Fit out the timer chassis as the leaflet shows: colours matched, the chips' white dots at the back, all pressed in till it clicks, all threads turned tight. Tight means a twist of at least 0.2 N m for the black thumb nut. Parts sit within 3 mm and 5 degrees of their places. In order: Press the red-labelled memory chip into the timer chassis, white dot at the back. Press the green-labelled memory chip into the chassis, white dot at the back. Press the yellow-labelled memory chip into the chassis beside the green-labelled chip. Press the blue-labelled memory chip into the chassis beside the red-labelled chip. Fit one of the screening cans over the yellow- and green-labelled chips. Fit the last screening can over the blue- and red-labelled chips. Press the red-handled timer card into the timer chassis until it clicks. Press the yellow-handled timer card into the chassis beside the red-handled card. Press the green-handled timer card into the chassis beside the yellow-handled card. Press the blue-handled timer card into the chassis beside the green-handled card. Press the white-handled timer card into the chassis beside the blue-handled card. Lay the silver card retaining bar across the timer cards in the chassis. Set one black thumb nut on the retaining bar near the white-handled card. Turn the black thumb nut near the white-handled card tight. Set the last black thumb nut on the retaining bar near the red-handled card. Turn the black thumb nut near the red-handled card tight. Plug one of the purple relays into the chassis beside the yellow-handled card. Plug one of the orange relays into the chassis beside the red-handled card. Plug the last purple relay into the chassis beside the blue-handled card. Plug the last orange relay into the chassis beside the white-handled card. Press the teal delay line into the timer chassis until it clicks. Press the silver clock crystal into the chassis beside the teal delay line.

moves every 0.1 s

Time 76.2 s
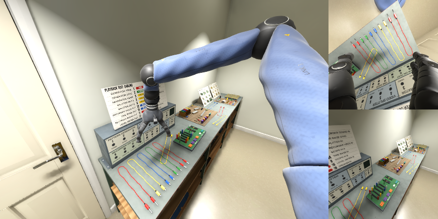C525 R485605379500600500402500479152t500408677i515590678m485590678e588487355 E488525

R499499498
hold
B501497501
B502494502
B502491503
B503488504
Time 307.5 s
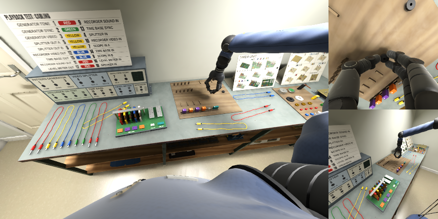C552 R594657421500600500575500434013t500482676i515518678m485516678e654530338 E493552

R439485475499468500500
R439486475499469500500
R439486475499469501500e479488516
R439486475499469501500e476486517
R438486475499468501500e472486519
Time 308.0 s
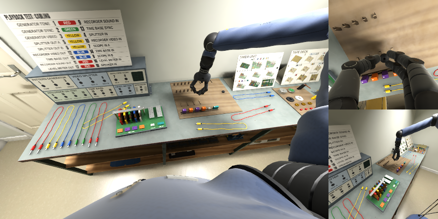C552 R566651410500600500598500480013t500482676i515518678m485516678e644523346 E493552

R439487476499469500500e470488520
R439486476500469501500e466488520
R439486475500468501500e465487519
R439486475499468501500e462487519
R439486475499468500500e459487520
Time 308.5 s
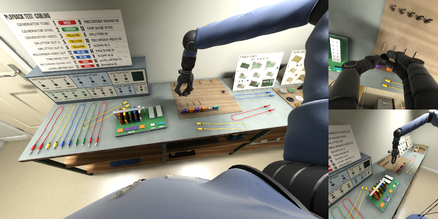C552 R532643396500600500591500542013t500482676i515518678m485516678e625514357 E493552

R439486476500469500500e456488519
R439486475500469501500e455488517
R440487475499469501500e454487515
R439486475499469501500
R439486476500469500500
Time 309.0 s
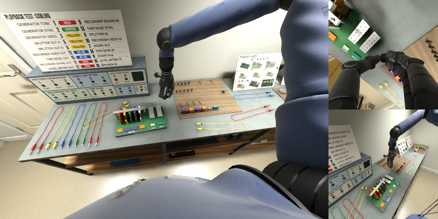C552 R501637384500600500554500584013t500482676i515518678m485516678e600506366 E493552

R440487476500470500500
R440487476499472500500e448488508
R446491478499478501500e452490505
R450494479500483501500e456495505
R458499482500490501500
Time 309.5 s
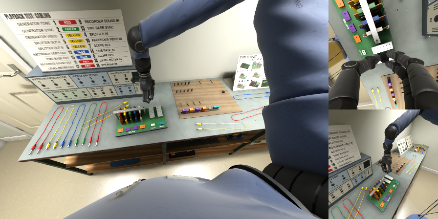C552 R473633373500600500515500599013t500482676i515518678m485516678e573500370 E493552

R465504486500495500500
R476510490500498500500
R484513493
R492512496
R497509498500500501500
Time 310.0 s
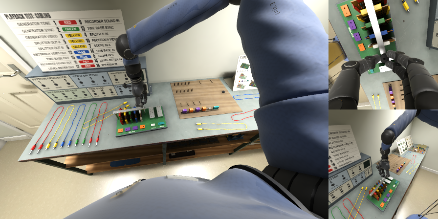C552 R463639369501600500512500599013t500482676i515518678m485516678e561504372 E493552

R500506499
R500503499
hold
hold
hold
R499499499
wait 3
R500500498
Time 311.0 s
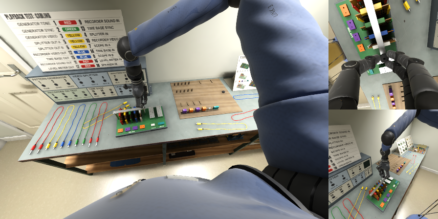C552 R463640369500600500512500599013t500482676i515518678m485516678e561506373 E493552

R500501497
R501502497
R500503498
R500503499
R499503499
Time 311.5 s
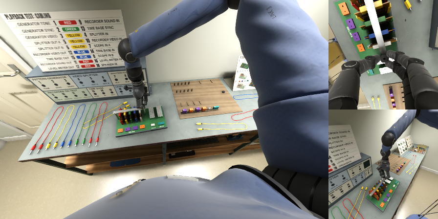C552 R464642369500600500512500599013t500482676i515518678m485516678e561507373 E493552

R499503499i500490497m500488496
R499503498
R500503498
R499503498
R499504499
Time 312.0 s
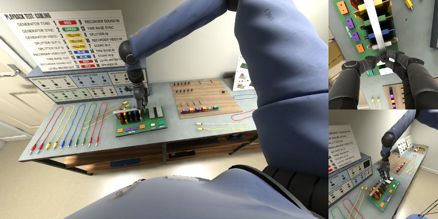C552 R464644368500600500512500599013t500482676i515518678m485517678e561508373 E493552

R499504499
R499503498
R499501498
R499502498
hold
hold
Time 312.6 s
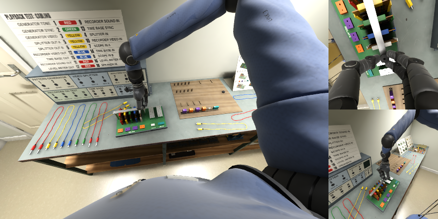C552 R464645369500600500512500599013t500482676i515518678m485517678e560509374 E493552

R499500499500520500500
R498499499500540500500e504511503
R498499499500550500500
R498499499500551500500
R498499500500552500500
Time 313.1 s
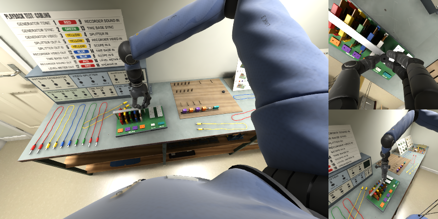C552 R463645369500600500575500566013t500482676i515518678m485516678e562514375 E493552

R498499500500551500500
R499499500500551500500e506516504
R499499500500550500500
R499499500501550500500
R499500500501550500500e504514503
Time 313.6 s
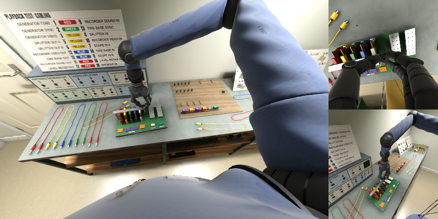C552 R463645369500600500598500481013t500481676i515517678m485516678e564522377 E493552

R500500500500550500500
R500499500500550500500
R500500500500550500500
R501500500501550499500e503512502
R501499499501551499500
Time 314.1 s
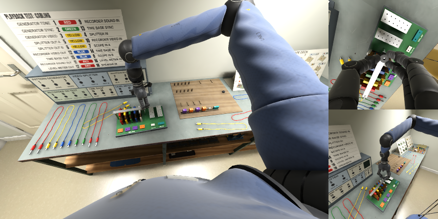C552 R463644370500600500545500411013t500481676i515517678m485516678e567528378 E493552

R501499499500549500500
R501500499500548500500e504508501
R501500499500547500500e500492499
R501499498501548499500e499491499
R501499498501549499500
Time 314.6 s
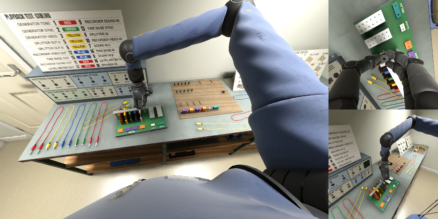C552 R464645370500600500461500408013t500481676i515517678m485516678e567529378 E493552

R501500498500548500500e503510501
R501500498500547500500e503507501
R501499497500546500500e500493499
R501499497500546499500e499493499
R501499497500546499500
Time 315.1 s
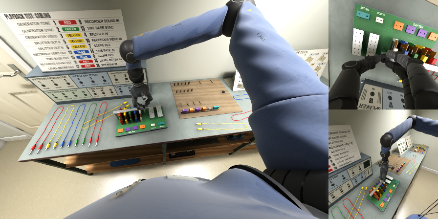C552 R465645370500600500405500469013t500482676i515517678m485517678e568529378 E493552

R500500497500546500500e502510501
R500500496500546500500e500501500
R500499496500546500500e499492499
R499499496500546499500e499496500
R499500496500547499500e500505501
